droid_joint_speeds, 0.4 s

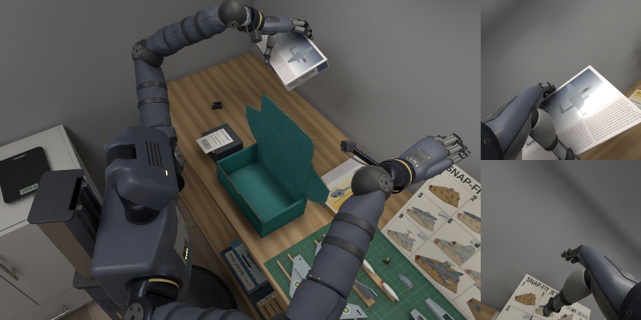R joints 127 22 -101 76 -112 37 -126, 697 2 1231, 62 28 -73, 67 30 68, 96, tips 15 -12 123, 21 106 124, 4 106 125, -13 107 122, -28 104 102. L joints 16 120 20 98 98 -68 32, 466 461 1229, 36 10 -93, -90 -23 -38, 96, tips 16 26 115, 21 -119 115, 4 -119 117, -12 -119 114, -28 -112 97. Torso joints 542. Base. Camera 240 -463 1837, 5 64 -76, 100 -9 -1

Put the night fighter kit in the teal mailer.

[0.00, 0.00, 0.00, 0.00, 0.00, 0.00, 0.00, 0.00, 0.000, 0.000, 0.000, 0.000, 0.000, 0.000, 0.000, 0.000, 0.000, 0.000, 0.000, 0.000, 0.000, 0.000, 0.000, 0.01, 0.00, 0.00, 0.00, 0.00, -0.01, -0.01, 0.00, -0.001, 0.004, -0.001, 0.000, 0.000, 0.000, 0.000, 0.000, 0.000, 0.000, 0.000, 0.000, 0.000, 0.000, 0.000, 0.000, 0.000, 0.000, 0.428]
